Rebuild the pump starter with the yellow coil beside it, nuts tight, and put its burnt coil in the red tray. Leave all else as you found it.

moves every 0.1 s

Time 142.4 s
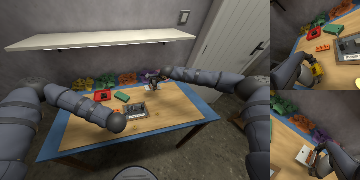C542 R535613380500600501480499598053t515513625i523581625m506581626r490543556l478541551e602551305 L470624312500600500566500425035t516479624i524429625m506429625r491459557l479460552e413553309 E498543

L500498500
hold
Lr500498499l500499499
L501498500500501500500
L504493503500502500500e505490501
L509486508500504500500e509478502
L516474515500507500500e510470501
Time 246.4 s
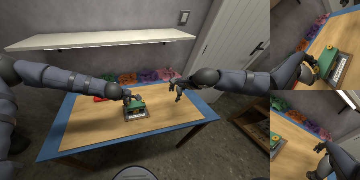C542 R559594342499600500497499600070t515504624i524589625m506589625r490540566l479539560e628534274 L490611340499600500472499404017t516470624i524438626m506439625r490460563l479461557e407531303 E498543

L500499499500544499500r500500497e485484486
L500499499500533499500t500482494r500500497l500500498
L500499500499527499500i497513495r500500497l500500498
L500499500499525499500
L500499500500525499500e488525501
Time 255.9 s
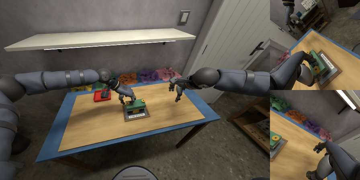C542 R559594342499600501497499600070t515504624i524589625m506589625r490540566l479539560e628534274 L489610340499600500401499488029t515475624i524431626m506431625r490460561l478461556e399544301 E498543

L500500500500466499500
L500500499500469499500l501500502
L500500498499471500500r500499502e501493499
L500500499499470500500e498518502
L500500501500464500500l500500501e499529505
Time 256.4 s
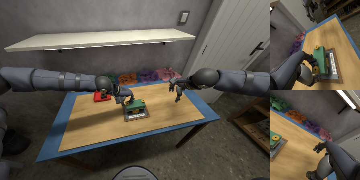C542 R558594342499600500497499600070t515504624i524589625m506589625r490540566l479539560e628535274 L489611339500600499420499440029t515475624i524431626m507431625r490460565l479461559e398538300 E498543

L500500502501458500500
L500499501501452500500
L501499501500446501500
L501500501500443501500e546502524
L501500500500442501500
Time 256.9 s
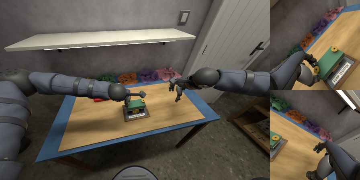C542 R559594342499600501497499600070t515504624i524589625m506589625r490540566l479539560e628534274 L489611340501600500505500400029t515475624i524431626m507431625r490460566l479461560e411544308 E498543

L500500500500441501500e552505519
L500500499499441501500e552496514
L500500499499441501500e551486509
L500500499499441501500e548478504
L501499500500452501500e538481501
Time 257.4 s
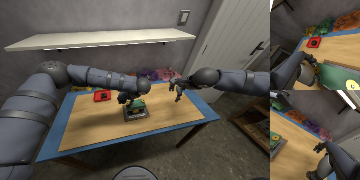C542 R559594342499600501497499600070t515504624i524589625m506589625r490540566l479539560e628534274 L489611340501600500591499458029t515475624i524431626m507431625r490460566l479461560e437540314 E498543

L500499500500475501500
hold
L499500499
hold
Lt500495500i500506500m500505500
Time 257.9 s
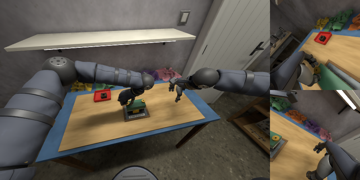C542 R559594342499600501497499600070t515504624i524589625m506589625r490540566l479539560e628534274 L489610340500600500598500479029t515475624i524431626m507431625r490460566l479461560e442538314 E498543

hold
Lt500495500i500506500m500506500
L499500500500501500500t500501500i500506500m500506500
Lt500501500i499501500m500503500
L500500500500501500500t500491497i499504498m499503498l500500499
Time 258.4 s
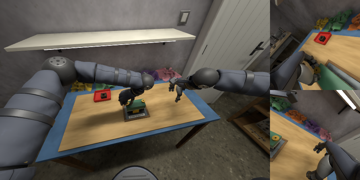C542 R559594342499600501497499600070t515504624i524589625m506589625r490540566l479539560e628534274 L489610340500600500598500478020t515473625i524438626m507438626r490460566l479461560e442538314 E498543

L501500500500511500500t501481495i499507497m499505497r500500497l500500497
L501500500500532500500t502476492i498510496m499508495l501500497e486489497
L499500500500548500500i498511496m500509496r500500497
L499500500500554499500t502479493m500510496r500500497l501499498e466483492
L499500500500555499500l500500498
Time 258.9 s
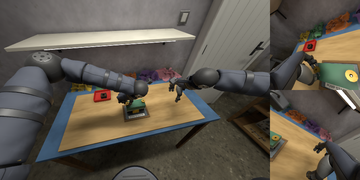C542 R559594342499600501497499600070t515504624i524589625m506589625r490540566l479539560e628534274 L489611340500600500566500425017t515470624i524438625m506438625r490460562l479460556e432533313 E498543

L499500500500556500500r500500497l500500498e456490487
L500500500500556500500r500500497l500500498
L500499500500556500500e452498481
L499499500500554499500m500509496r500499498l500499498e458499480
L500500499500550499500
